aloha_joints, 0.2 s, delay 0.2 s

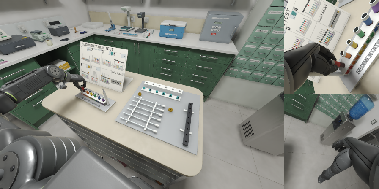R joints 4 124 5 133 83 -64 82, 416 -339 1116, 0 0 -100, 88 -48 0, 81, tips 13 -10 103, 18 89 104, 3 90 105, -11 90 102, -24 88 86. L joints 115 105 -118 81 101 -47 -48, 386 655 942, 7 22 -97, -97 24 -2, 8, tips 13 -29 104, 20 -51 105, 5 -49 104, -8 -36 47, -18 -35 43. Torso joints 723. Base. Head 29 45. Camera 123 41 1396, 62 35 -70, 49 -87 0
[2.001, 1.840, -2.066, 1.415, 1.769, -0.827, -0.839, 0.10, 0.013, -0.029, 0.104, 0.020, -0.051, 0.105, 0.005, -0.049, 0.104, -0.008, -0.036, 0.047, -0.018, -0.035, 0.043, 0.075, 2.156, 0.092, 2.326, 1.449, -1.123, 1.431, 1.00, 0.013, -0.010, 0.103, 0.018, 0.089, 0.104, 0.003, 0.090, 0.105, -0.011, 0.090, 0.102, -0.024, 0.088, 0.086, 0.723, 0.000, 0.000, 0.000, 0.511, 0.780]

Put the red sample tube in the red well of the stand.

[1.994, 1.831, -2.129, 1.399, 1.813, -0.762, -0.873, 0.00, 0.015, -0.040, 0.101, 0.019, -0.044, 0.102, 0.005, -0.046, 0.103, -0.009, -0.035, 0.047, -0.018, -0.035, 0.043, 0.075, 2.156, 0.091, 2.326, 1.449, -1.123, 1.431, 1.00, 0.013, -0.010, 0.103, 0.018, 0.089, 0.104, 0.003, 0.090, 0.105, -0.011, 0.090, 0.102, -0.024, 0.088, 0.086, 0.723, 0.000, 0.000, 0.000, 0.510, 0.780]
